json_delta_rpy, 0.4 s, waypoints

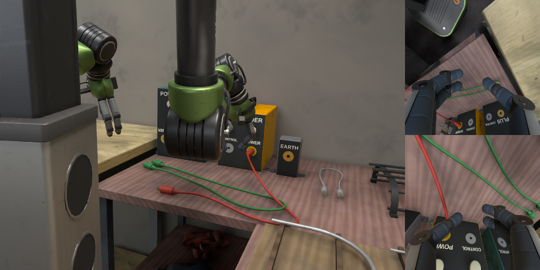R 522 -319 966, 22 11 -97, -13 99 8, 33, tips 0 -26 145, 12 24 147, -12 25 146. L 424 21 1024, 11 -18 -98, 86 51 0, 33, tips 0 26 145, 12 -24 147, -12 -24 147. Base. Camera -425 -260 1219, 97 4 -23, 5 -100 4

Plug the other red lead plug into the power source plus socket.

{"right": {"position": {"x": -68.5, "y": 70.9, "z": -2.2}, "rotation": {"roll": 0.0, "pitch": 1.0, "yaw": 31.0}, "thumb": {"thumb_x": 0.0, "thumb_y": -0.2, "thumb_z": 0.1}, "index": {"index_x": 0.0, "index_y": 0.1, "index_z": -0.1}, "middle": {"middle_x": 0.0, "middle_y": -0.2, "middle_z": 0.1}}, "left": {"position": {"x": 0.3, "y": -0.4, "z": -0.1}, "rotation": {"roll": -0.1, "pitch": -0.2, "yaw": 0.9}, "thumb": {"thumb_x": 0.0, "thumb_y": 0.2, "thumb_z": -0.7}, "index": {"index_x": 0.0, "index_y": -0.8, "index_z": -0.2}, "middle": {"middle_x": 0.0, "middle_y": -0.8, "middle_z": -0.2}}, "base": {"forward": 0.2, "left": -0.5, "turn_left": 0.0}}
